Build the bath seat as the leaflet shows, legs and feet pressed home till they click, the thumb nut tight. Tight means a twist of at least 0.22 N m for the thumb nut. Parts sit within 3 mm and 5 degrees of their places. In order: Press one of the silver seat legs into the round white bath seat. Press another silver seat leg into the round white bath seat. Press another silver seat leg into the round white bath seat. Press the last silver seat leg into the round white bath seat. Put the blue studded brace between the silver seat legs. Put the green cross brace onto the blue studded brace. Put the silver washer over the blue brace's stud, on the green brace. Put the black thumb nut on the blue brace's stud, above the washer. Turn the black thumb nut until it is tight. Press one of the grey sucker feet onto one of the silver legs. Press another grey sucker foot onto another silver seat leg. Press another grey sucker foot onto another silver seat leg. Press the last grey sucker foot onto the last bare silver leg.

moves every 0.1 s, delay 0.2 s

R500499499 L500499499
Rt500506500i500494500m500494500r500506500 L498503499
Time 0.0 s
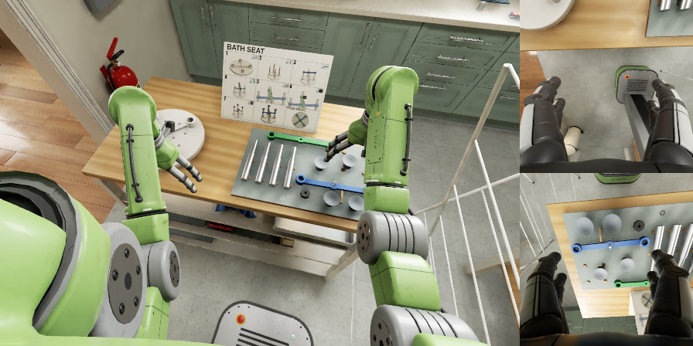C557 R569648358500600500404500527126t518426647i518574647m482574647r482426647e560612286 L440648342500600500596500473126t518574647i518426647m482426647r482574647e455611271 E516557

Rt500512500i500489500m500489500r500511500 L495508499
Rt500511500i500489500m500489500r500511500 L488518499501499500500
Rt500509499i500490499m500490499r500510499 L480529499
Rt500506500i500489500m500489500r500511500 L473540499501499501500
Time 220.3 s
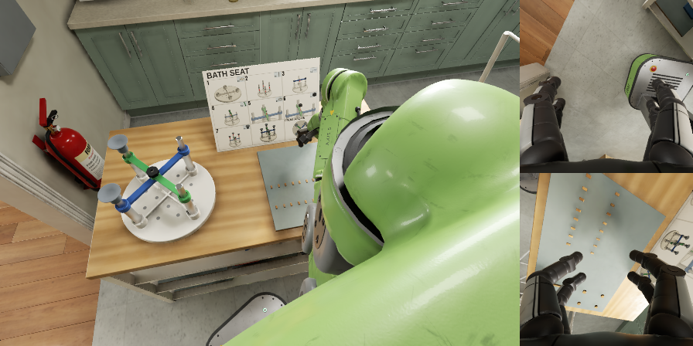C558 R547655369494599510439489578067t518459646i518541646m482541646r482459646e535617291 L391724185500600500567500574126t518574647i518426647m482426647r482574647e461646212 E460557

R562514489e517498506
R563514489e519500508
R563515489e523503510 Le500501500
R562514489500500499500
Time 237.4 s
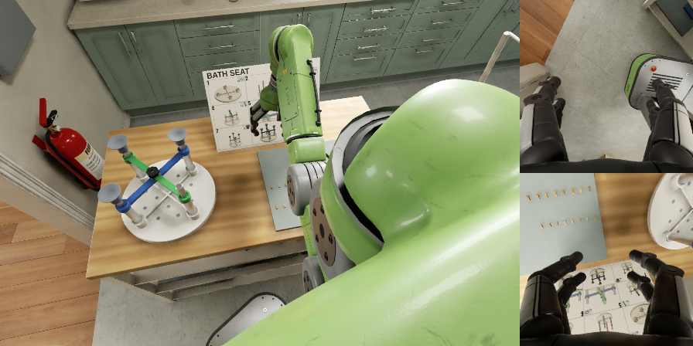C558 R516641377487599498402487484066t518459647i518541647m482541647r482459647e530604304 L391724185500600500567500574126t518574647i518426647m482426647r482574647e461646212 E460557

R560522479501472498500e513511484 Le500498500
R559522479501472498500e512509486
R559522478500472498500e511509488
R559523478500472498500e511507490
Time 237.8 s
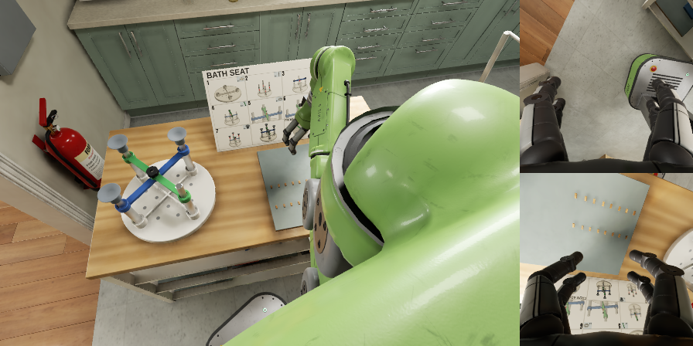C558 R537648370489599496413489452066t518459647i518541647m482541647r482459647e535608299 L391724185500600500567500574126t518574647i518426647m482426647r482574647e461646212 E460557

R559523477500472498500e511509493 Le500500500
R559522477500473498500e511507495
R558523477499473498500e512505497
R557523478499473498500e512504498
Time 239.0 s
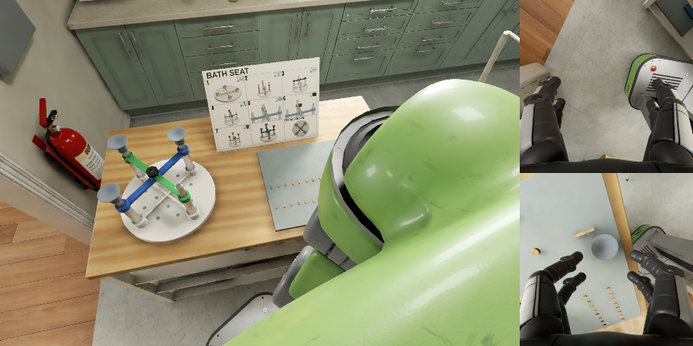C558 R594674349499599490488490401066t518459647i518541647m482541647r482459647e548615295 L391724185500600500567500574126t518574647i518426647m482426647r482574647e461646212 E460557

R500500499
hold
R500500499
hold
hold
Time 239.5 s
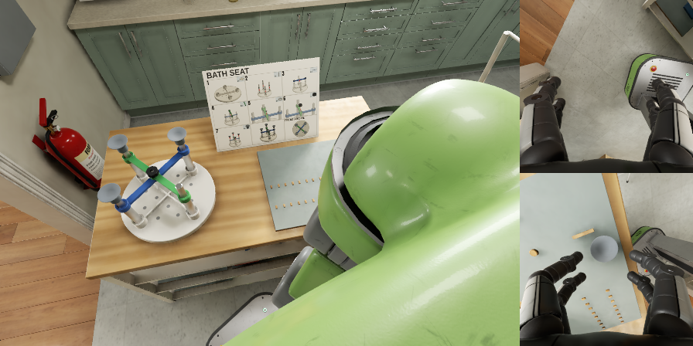C558 R594674349500599490489490401066t518459647i518541647m482541647r482459647e547615294 L391724185500600500567500574126t518574647i518426647m482426647r482574647e461646212 E460557

R498503499
R497508500
R496515500500500501500
R496521500
R497525499
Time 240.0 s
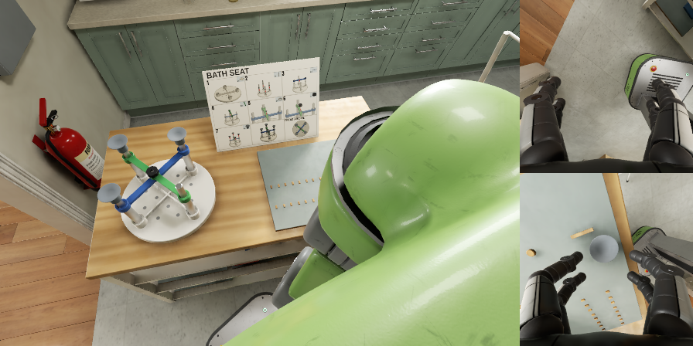C558 R594677349500599490489490401066t518459647i518541647m482541647r482459647e547616294 L391724185500600500567500574126t518574647i518426647m482426647r482574647e461646212 E460557

R498526500
R499524500
R499520499
R499514499
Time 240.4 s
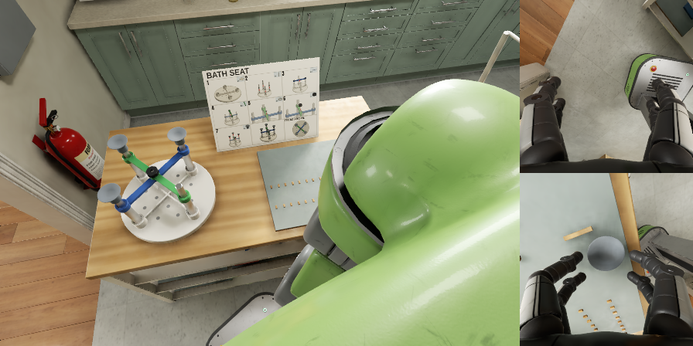C558 R592687349499599489489489401066t518459647i518541647m482541647r482459647e547620294 L391724185500600500567500574126t518574647i518426647m482426647r482574647e461646212 E460557

R500508499
R500503500
hold
hold
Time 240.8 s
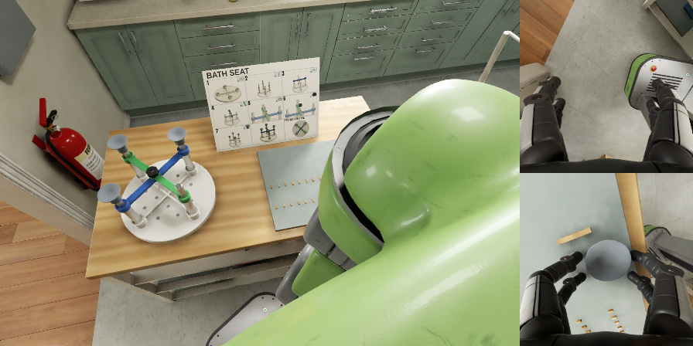C558 R592693349499599490489490401066t518459647i518541647m482541647r482459647e547623294 L391724185500600500567500574126t518574647i518426647m482426647r482574647e461646212 E460557

Rt500503500i500497500m500497500r500503500
Rt500508500i500492500m500492500r500508500
Rt500512500i500488500m500488500r500512500
Rt500512500i500488500m500488500r500512500
Rt500513500i500487500m500488500r500512500
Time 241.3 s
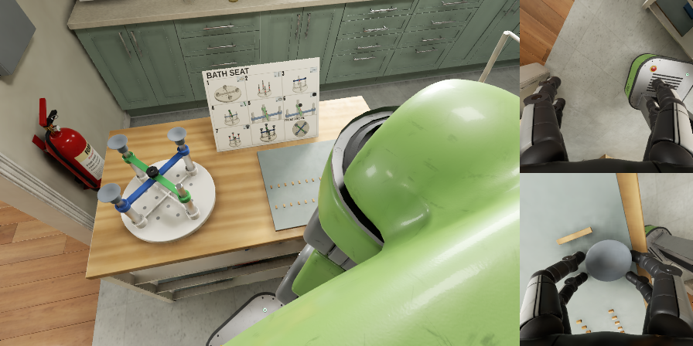C558 R592693349499599490489490401057t518464647i518537647m482537647r482463647e547623294 L391724185500600500567500574126t518574647i518426647m482426647r482574647e461646212 E460557

Rt500513500i500487500m500487500r500512500
Rt500513500i500487500m500487500r500512500
Rt500502500i500497499m500495500r500506500
R500500499t500510495i500482492m500487494r500513494
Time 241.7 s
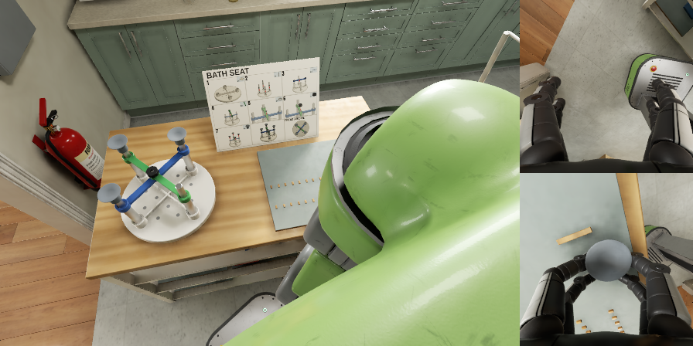C558 R592693349499599490489490401028t518479647i518523648m482522647r482478647e547623294 L391724185500600500567500574126t518574647i518426647m482426647r482574647e461646212 E460557

Rt500521489i500466483m500474486r500525486
Rt500529485i500459477m500467479r500533480
Rm500477486r500522487
Rt500529485i500459477m500478486r500522487
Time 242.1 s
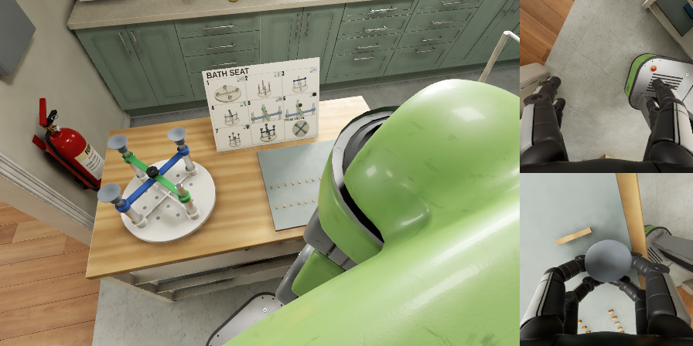C558 R592693349499599490489490401023t518481646i518521646m482505641r482494640e547623294 L391724185500600500567500574126t518574647i518426647m482426647r482574647e461646212 E460557

Rm500478487
hold
R500498500
R500494499
R500488499
R500477500
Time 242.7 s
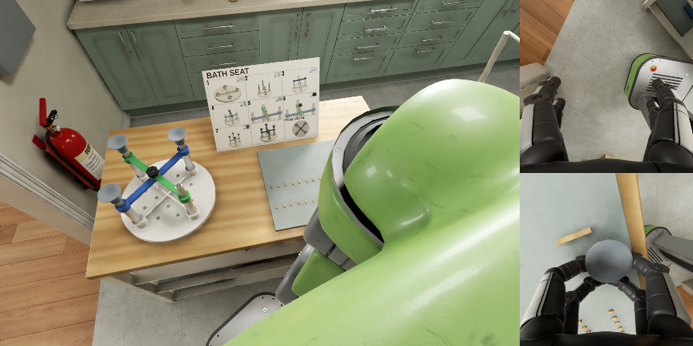C558 R592692349499599490489490401023t518482646i518521646m482505641r482495640e547623294 L391724185500600500567500574126t518574647i518426647m482426647r482574647e461646212 E460557

R499466501500501500500
R491461504500503500500
R482462509500506501500
R469467515499510501500
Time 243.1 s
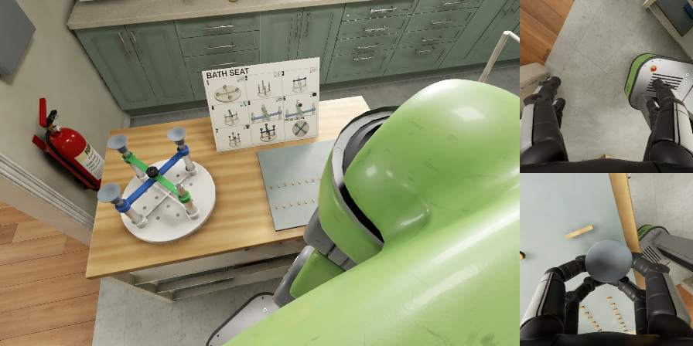C558 R592682349499600490487490401023t518482646i518521646m482505641r482495640e546620294 L391724185500600500567500574126t518574647i518426647m482426647r482574647e461646212 E460557

R458473521499514501500
R450478525500516501500
R447480527501517501500
R445480526500518501500
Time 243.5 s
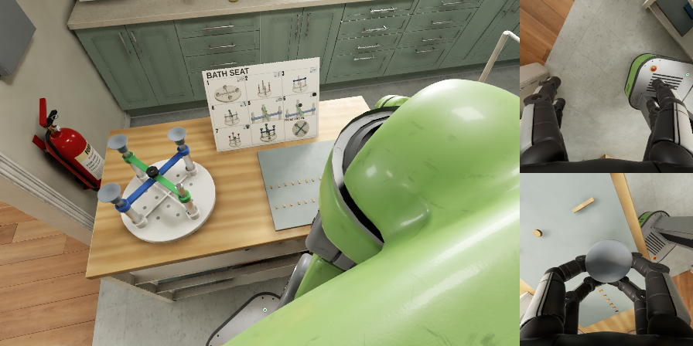C558 R578669356497600490472490404023t518482646i518521646m482505641r482495640e544615295 L391724185500600500567500574126t518574647i518426647m482426647r482574647e461646212 E460557

R444480524500518502500
R442482521501519503500
R441483517501519504500e488497507
R440483515501520505500e488495507
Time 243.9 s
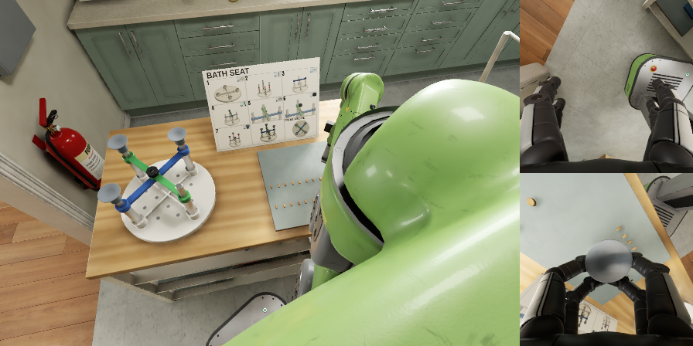C558 R555661367494600492449491414023t518482646i518521646m482505641r482495640e539614298 L391724185500600500567500574126t518574647i518426647m482426647r482574647e461646212 E460557

R439483514501520505500e488495508
R439484513501520505500e487497508
R440483513501520505500e486496509
R440484512501519505500e485498509
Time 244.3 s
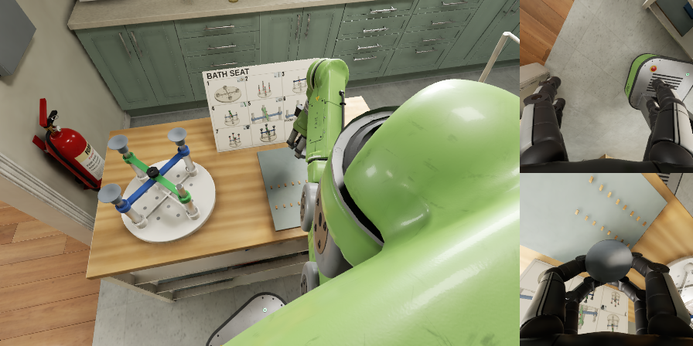C558 R527654374487599497426488434023t518482646i518521646m482505641r482495640e533612302 L391725185500600500567500574126t518574647i518426647m482426647r482574647e461646212 E460557

R440484509500519504500
R442485499500519503500
R445485489500518502500e484502496
R448487475499516501500e485500487
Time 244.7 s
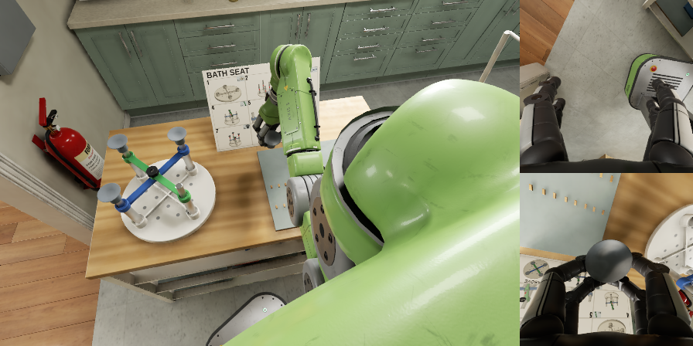C558 R502647377483598501411485457023t518482646i518521646m482505641r482495640e526612305 L391724185500600500567500574126t518574647i518426647m482426647r482574647e461646212 E460557

R450487466498515500500e487498484
R451489461497514499500e487496482 Le500500500
R452489460497514499500e487495485
R452490459496514499500
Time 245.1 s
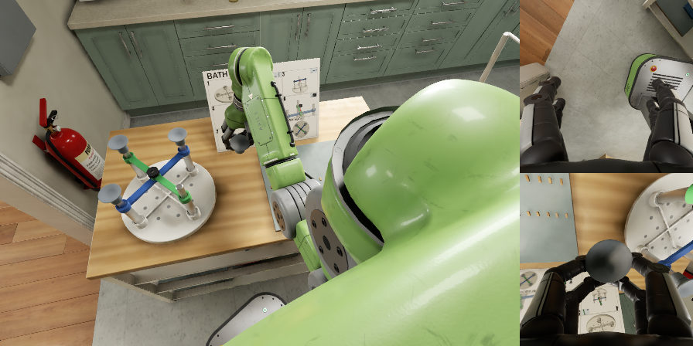C558 R484643367484599503404485475023t518482646i518521646m482505641r482495640e522612301 L391725185500600500567500574126t518574647i518426647m482426647r482574647e461646212 E460557

R452489460496514498500
R453489461496513498500
R455491463497513499500
R462495468497511499500
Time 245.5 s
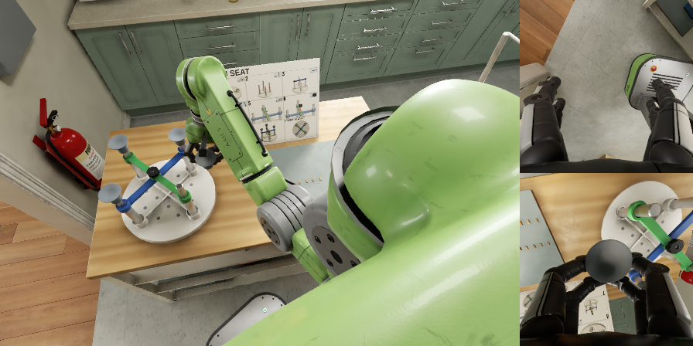C558 R463639351487599502401488496023t518482646i518521646m482505641r482495640e516610296 L391725185500600500567500574126t518574647i518426647m482426647r482574647e461646212 E460557

R471500474498508499500e486498496
R484503484499505500500e493499497
R493505492499503501500
hold
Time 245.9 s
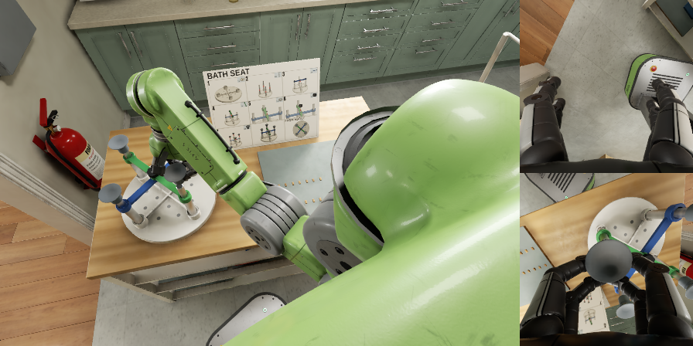C558 R449638339490600501401490511023t518482646i518521646m482505641r482495640e509609294 L391725185500600500567500574126t518574647i518426647m482426647r482574647e462646212 E460557

hold
hold
R501500500
hold
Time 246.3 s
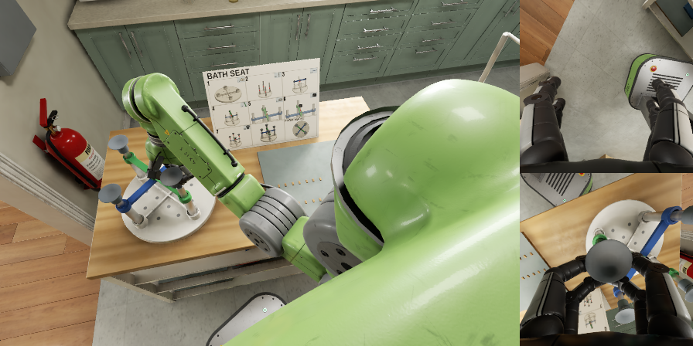C558 R447639338489599500401489513023t518482646i518521646m482505641r482495640e508610293 L391725185500600500567500574126t518574647i518426647m482426647r482574647e461646212 E460557

hold
R502500499t501528486i499458477
R503502499499500500500
R504503499
R504503499499500500500
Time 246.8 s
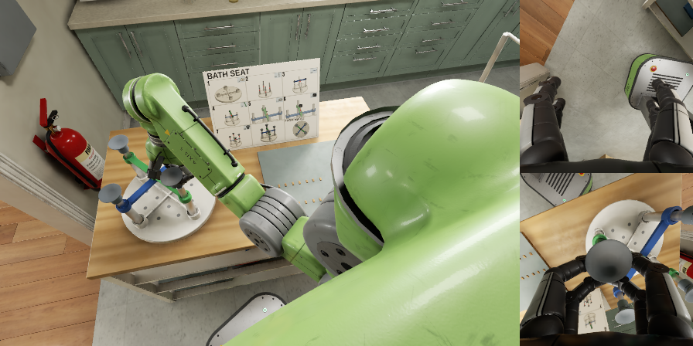C558 R448639338489599500401489513023t518482646i518521646m482505641r482495640e508610293 L391725185500600500567500574126t518574647i518426647m482426647r482574647e462646212 E460557

R503503499499500500500
R503503499e502497499 Le500501500
R502503500499500500500
R502504500
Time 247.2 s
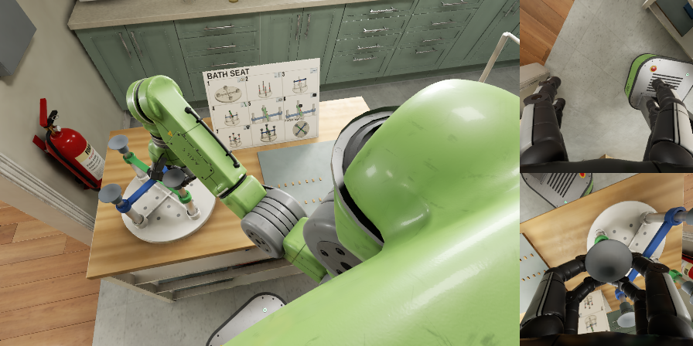C558 R449641337489599499401490513023t519482646i518521646m482505641r482495640e509610293 L391725185500600500567500574126t518574647i518426647m482426647r482574647e462646212 E460557

R501504500
R501504499
R501505499
R502505499
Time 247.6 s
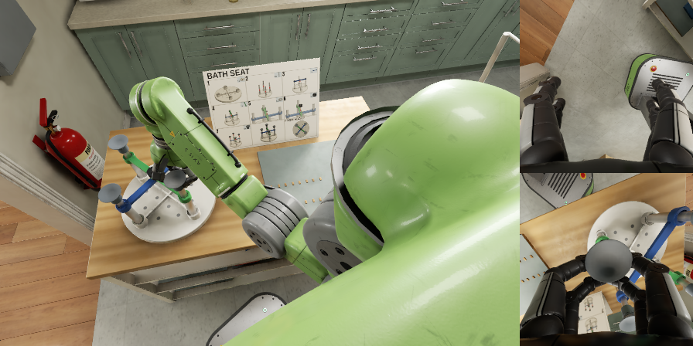C558 R449642337490599498401490513023t519482646i518521646m482505641r482495640e509610293 L391725185500600500567500574126t518574647i518426647m482426647r482574647e462646212 E460557

R501506500e501502498
R501508500e501501498
R501506499e501502498
R501505499e501503498
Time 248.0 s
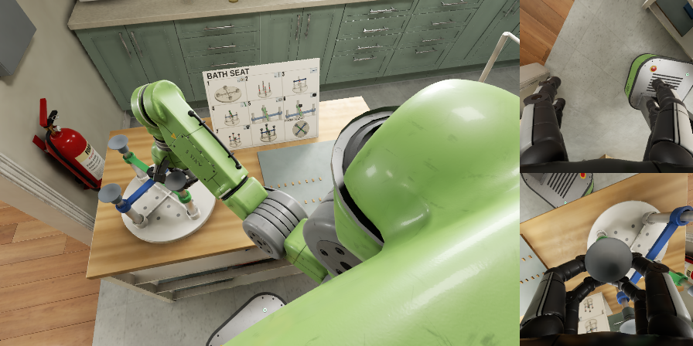C558 R449645338490599498401490513022t519482646i518520646m482505641r482495640e510612293 L391725185500600500567500574126t518574647i518426647m482426647r482574647e461646212 E460557

R501504499
R501504499
R501505499
R501506499
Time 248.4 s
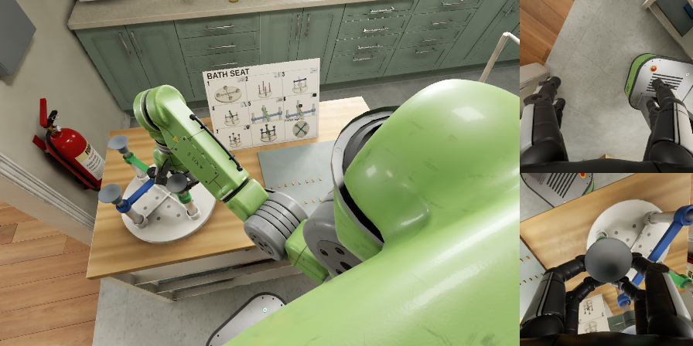C558 R449647337490599498401490513022t519482646i518520646m482505641r482495640e510613292 L391725185500600500567500574126t518574647i518426647m482426647r482574647e461646212 E460557

R501507499
R501508498
R501499499500500500500
hold
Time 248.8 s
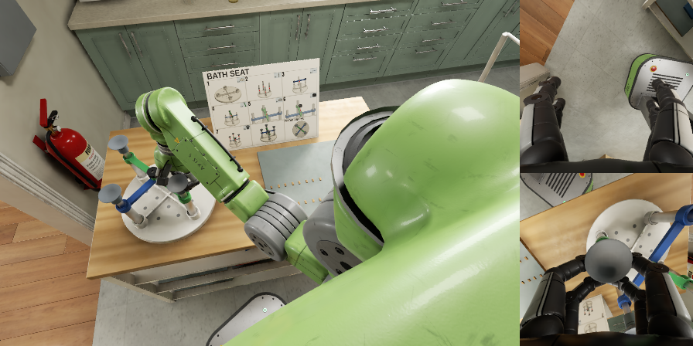C557 R448648338489599498401489513022t519482645i518520646m482505641r482495640e510614293 L391725185500600500567500574126t518574647i518426647m482426647r482574647e461646212 E460557

R500500499
hold
hold
hold
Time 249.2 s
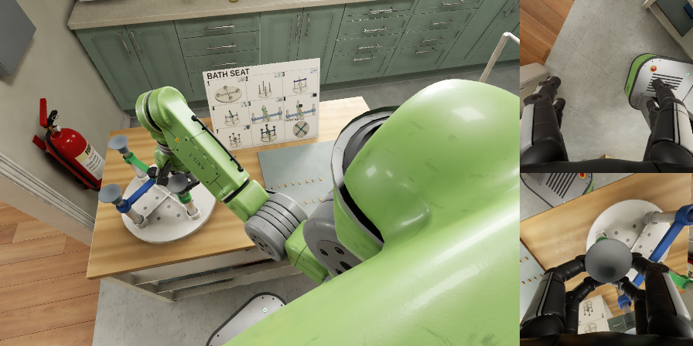C558 R449648338489599498401489513022t519482646i518520646m482505641r482495640e510613292 L391725185500600500567500574126t518574647i518426647m482426647r482574647e462646212 E460557

R501498498
R501497498
hold
hold
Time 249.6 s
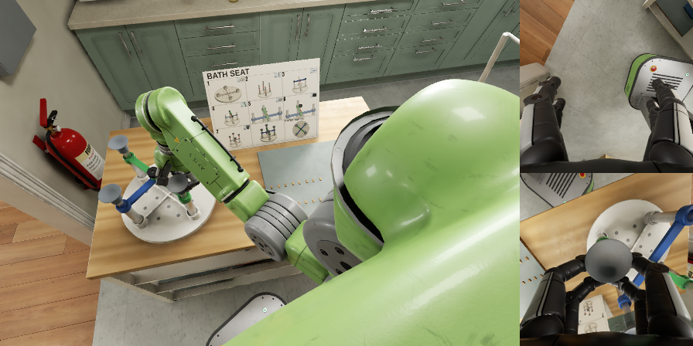C558 R449648337489599498401490513022t519482646i518520646m482505641r482495640e510613292 L391725185500600500567500574126t518574647i518426647m482426647r482574647e462646211 E460557

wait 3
Rt500515494i500477491m500488494r500512494
R501498499t500501500i500499500m500499500r500501500
Rt500499500i500501500m500501500r500499500
Rt500499500i500501500m500501500r500499500
R501499499t500499500i500501500m500501500r500499500
Rt500498500i500501500m500502500r500498500
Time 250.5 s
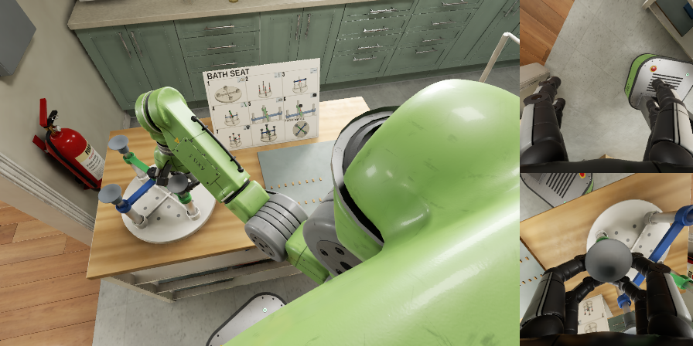C558 R449647337489599498401489513027t519480646i518523646m482507642r482493641e510613292 L391725185500600500567500574126t518574647i518426647m482426647r482574647e462646212 E460557

Rt500491500i500508500m500515503r500486503
Rt500484500i500514500m500523504r500478504
Rt500482500i500517500m500528504r500473504
Rm500521502r500479503
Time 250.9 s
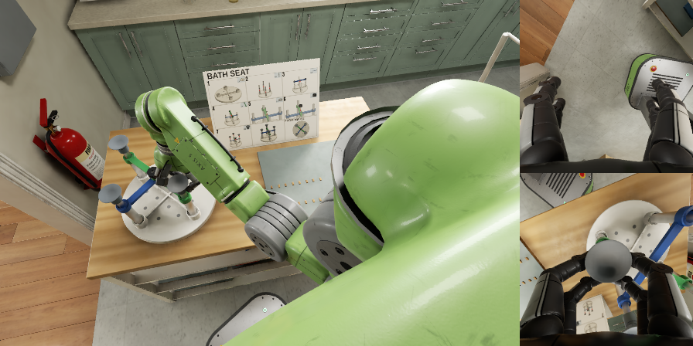C558 R449647337489599498401489513038t519474646i518527647m482514643r482485643e510613292 L391725185500600500567500574126t518574647i518426647m482426647r482574647e462646212 E460557

Ri500506500m500513501r500486501
hold
Rm500503500r500497500
Rm500502500
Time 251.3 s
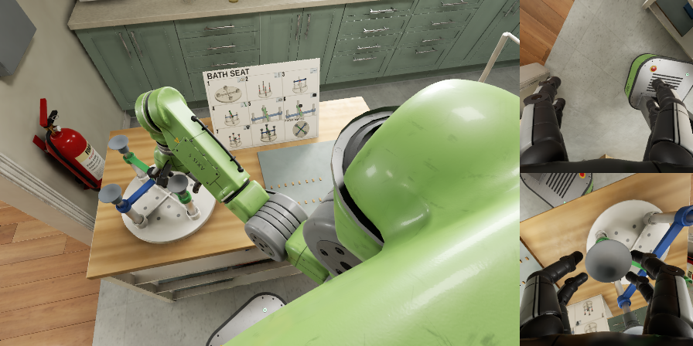C558 R449647337489599498401489513066t519459646i518541647m482539646r482461646e510613292 L391725185500600500567500574126t518574647i518426647m482426647r482574647e462646212 E460557

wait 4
R502499500
hold
hold
hold
R501497500
